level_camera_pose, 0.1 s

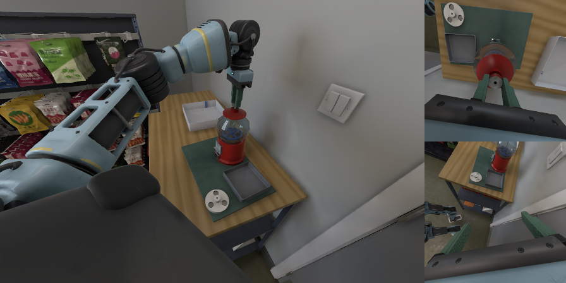R 288 154 -37, -15 78 61, 66 -38 65, 110. L 91 236 519, 0 100 1, -28 -1 96, 27. Base. Head 39 40. Camera 1369, 0 64 77, 100 0 0
R572539241485578561566462565110 L523559380500600501472499596027 B500500500 E500500

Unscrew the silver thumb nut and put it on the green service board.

L523559380500600501472499596017 E499500
